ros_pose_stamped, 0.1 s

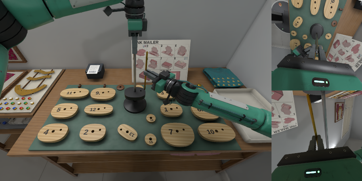R 618 -55 1054, 71 71 1, -71 71 -1, 7. L 621 6 1168, 0 1 -100, 100 5 0, 11. Base. Head 0 44. Camera 138 -1 1397, 72 0 -70, 0 -100 0
right_pose: {position: {x: 0.6184, y: -0.0548, z: 1.0536}, orientation: {x: -0.271, y: 0.650, z: 0.269, w: 0.657}}
right_gripper: {position: 0.0071}
left_pose: {position: {x: 0.6210, y: 0.0057, z: 1.1685}, orientation: {x: -0.689, y: -0.725, z: -0.001, w: 0.003}}
left_gripper: {position: 0.0113}
base: {forward: 0.0000, left: 0.0000, turn_left: 0.000}
head: {pan: 0.003, tilt: 0.766}

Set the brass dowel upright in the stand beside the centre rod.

right_pose: {position: {x: 0.6184, y: -0.0549, z: 1.0539}, orientation: {x: -0.271, y: 0.650, z: 0.269, w: 0.657}}
right_gripper: {position: 0.0001}
left_pose: {position: {x: 0.6204, y: 0.0058, z: 1.1686}, orientation: {x: -0.835, y: -0.551, z: 0.004, w: 0.003}}
left_gripper: {position: 0.0003}
head: {pan: 0.006, tilt: 0.767}
